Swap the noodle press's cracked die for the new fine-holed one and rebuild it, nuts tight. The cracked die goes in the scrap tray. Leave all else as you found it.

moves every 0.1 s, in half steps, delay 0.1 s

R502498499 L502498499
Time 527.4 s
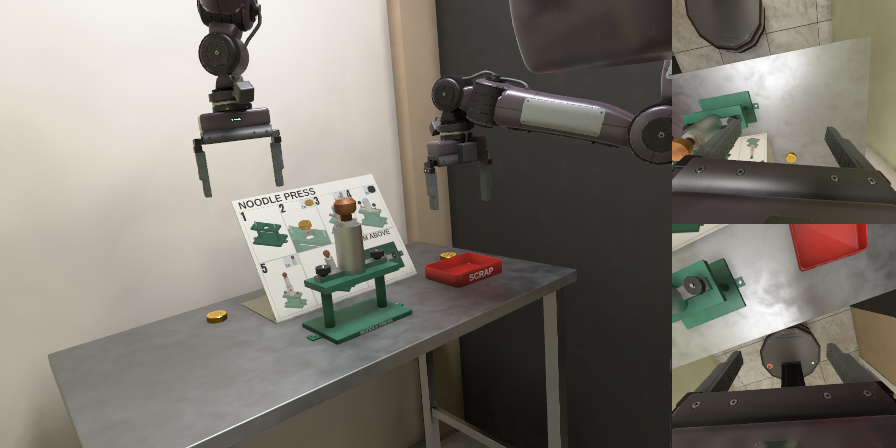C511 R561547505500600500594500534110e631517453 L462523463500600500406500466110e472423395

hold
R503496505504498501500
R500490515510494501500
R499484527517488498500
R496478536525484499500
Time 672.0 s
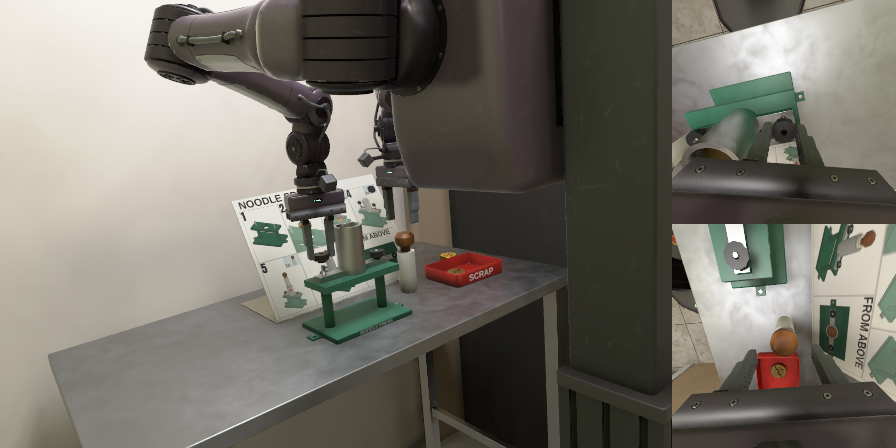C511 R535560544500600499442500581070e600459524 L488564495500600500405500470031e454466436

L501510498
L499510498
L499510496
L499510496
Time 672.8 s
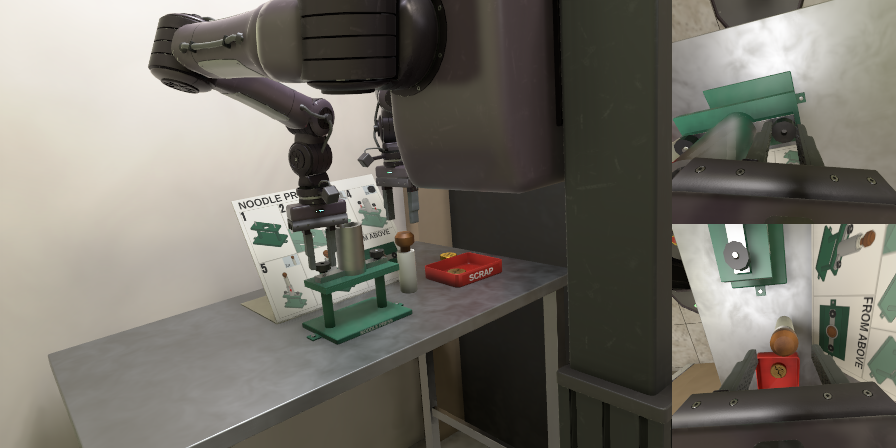C511 R535560544500600499442500581070e600459524 L489569495499600500405499470031e454469437

hold
hold
R501504498 L499502498500508500500
R501526498 L501502498500548500500
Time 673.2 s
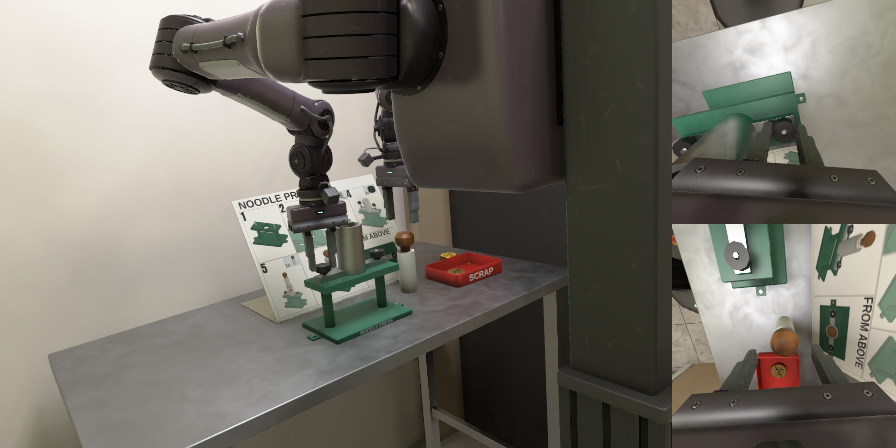C511 R535560544500600499442500581070e600459524 L489569495499600500404499472031e454469438

R501550498e491544510 L501502498500592500500e512476508
R502562501 L501502498500612500500
R504562501 L501502498500618500500e518470511
R501548498 L501502498500618500500
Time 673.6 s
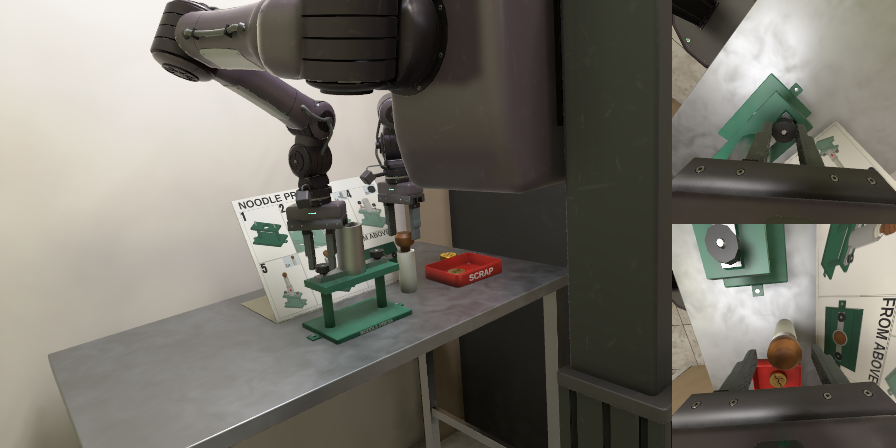C511 R535573544500600499442501581070e598467525 L489570495500600500412499548031e457463439

R499534496 L501502498500616500500
R501516498 L501502498499616502500e524472513
L501502496499618502500e518486511
L501502496499618502500e507500506
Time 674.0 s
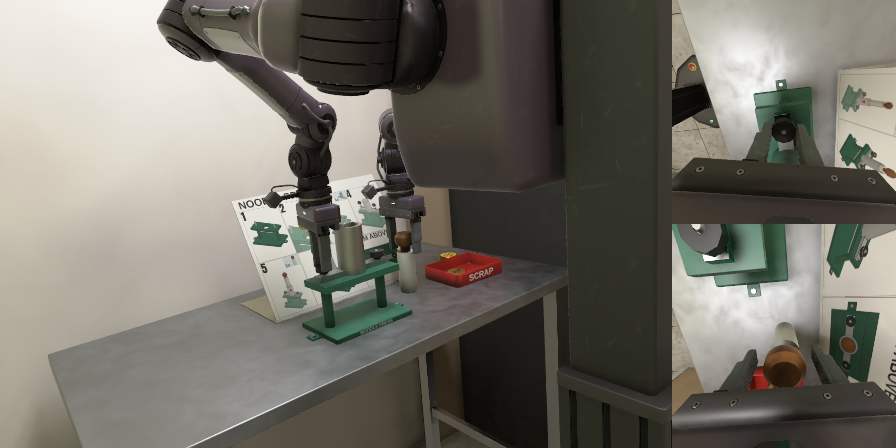C511 R535578544500600499442500581070e597470526 L488570495499600500482499598031e460457440

L501502496500616500500e505504505
L501502496498616499500e505502505
L501502496499616502500e503506505
L501502496499616502500
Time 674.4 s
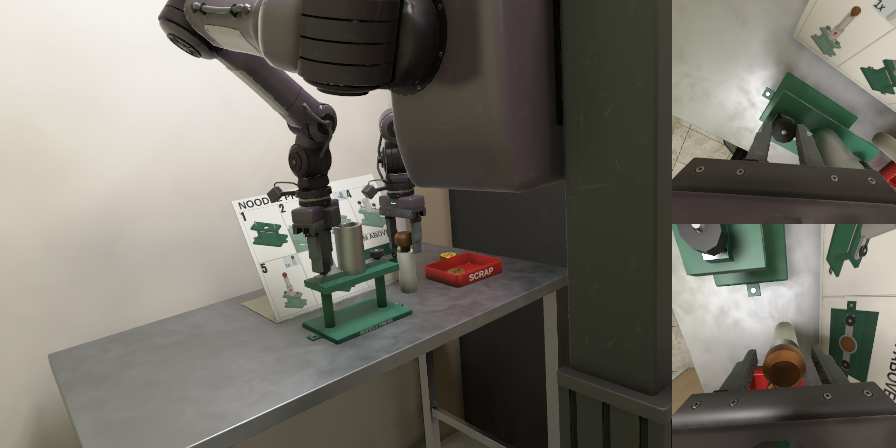C511 R535578544500600499442500581070e597470526 L489570495499600501565500576031e460457440

L501502496498618501500e507500506
L501502496498618501500e501510504
L499502496498616501500e503506505
L499502496499616502500e507502506
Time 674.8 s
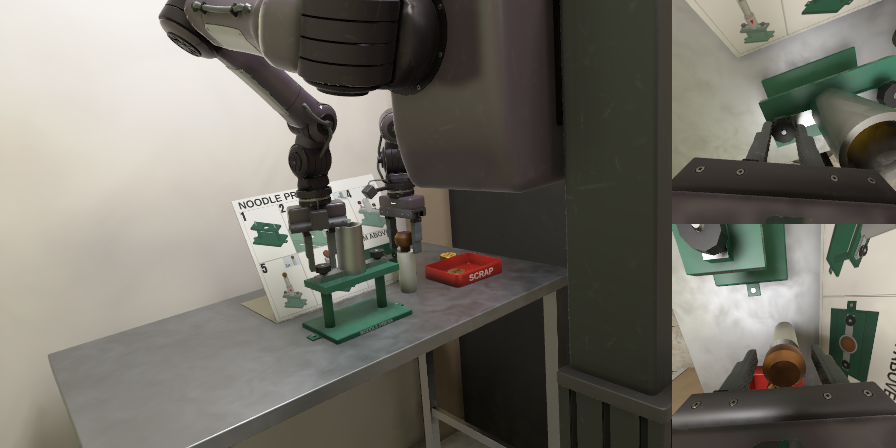C511 R535578544500600499442500581070e597470526 L489570495500600501600500496031e460457440

L499502496499616502500e505504505
L499502496499616502500e503506505
L499502496499616502500e503506505
L499502496499616502500e503506505
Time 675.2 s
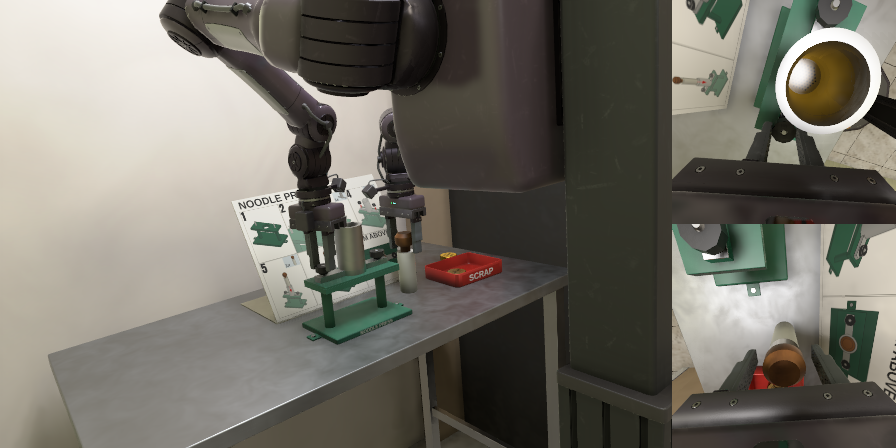C511 R535578544500600499442500581070e597470526 L489570495500600500560500420031e460456440

L499502496499608502510e501510504
L499502496499566502508
L499502496500524500500
hold
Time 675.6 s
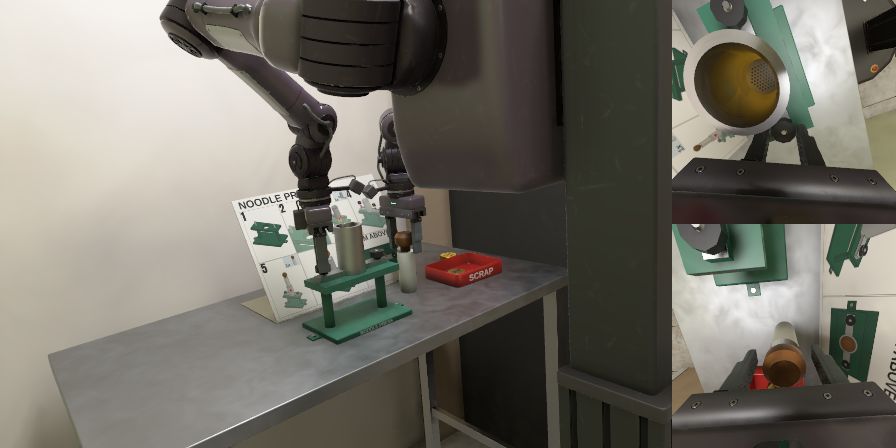C511 R535578544500600499442500581070e597470526 L488570495500600500512500401038e460457440

L499500498500492500500
L501498498502450501500
L501498498502406501500
L499498496500388500500
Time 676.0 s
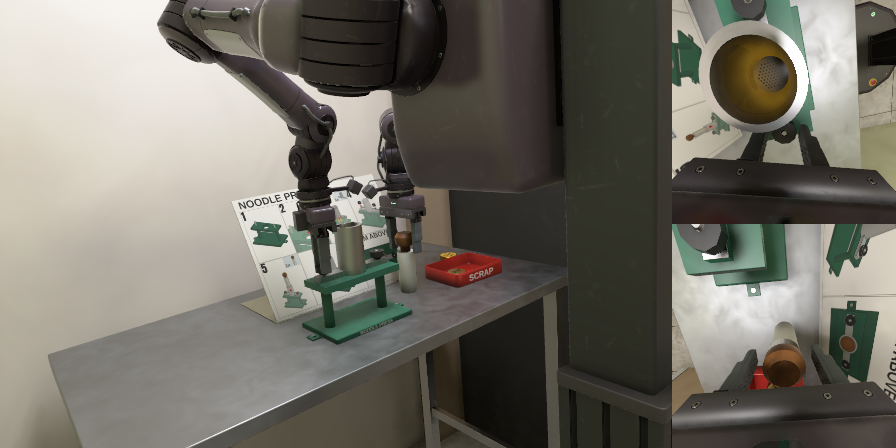C511 R536578544500600499442500581070e597470526 L489570495500600501548501412039e458460439

L499498496500386500500
L501498498500384500500
L501498498500384500500
L501498496502384501500
